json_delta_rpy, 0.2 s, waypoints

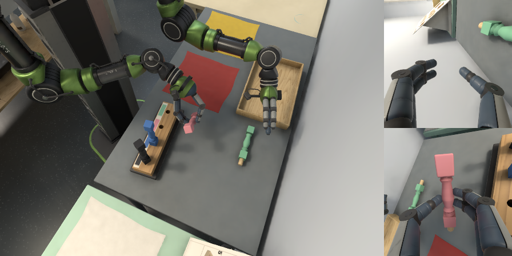R 452 67 98, 65 -27 -71, -65 -68 -34, 17, tips 0 -18 145, 12 16 147, -12 15 146. L 661 219 118, 63 -75 -20, 4 28 -96, 43, tips 0 31 145, 12 -30 146, -12 -30 146. Base. Camera 759 -243 841, -34 34 -88, 71 71 0

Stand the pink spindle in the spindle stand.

{"right": {"position": {"x": -31.7, "y": -21.2, "z": 30.1}, "rotation": {"roll": -16.7, "pitch": -15.4, "yaw": 14.3}, "grip": 0.02, "thumb": {"thumb_x": 0.0, "thumb_y": 15.8, "thumb_z": -6.0}, "index": {"index_x": 0.0, "index_y": -13.4, "index_z": -4.6}, "middle": {"middle_x": 0.0, "middle_y": -11.2, "middle_z": -4.1}}, "left": {"position": {"x": 0.1, "y": 0.1, "z": -0.1}, "index": {"index_x": 0.0, "index_y": -0.4, "index_z": -0.1}, "middle": {"middle_x": 0.0, "middle_y": -0.1, "middle_z": -0.1}}}
